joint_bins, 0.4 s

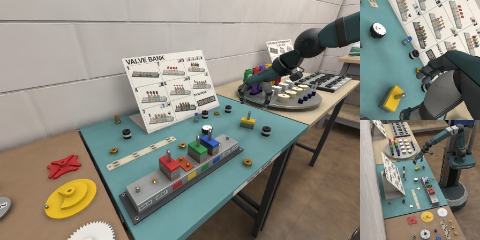R joints 80 9 105 27 -16, 164 -537 114, -15 -8 -99, 39 -92 1, 63, tips 15 8 125, 21 85 126, 4 86 125. Torso joints 472. Base. Camera 713 -192 360, -47 -74 -47, -84 54 -2

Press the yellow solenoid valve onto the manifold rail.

127 132 133 117 107 166 128 128 128 128 128 128 128 128 128 128 128 128 128
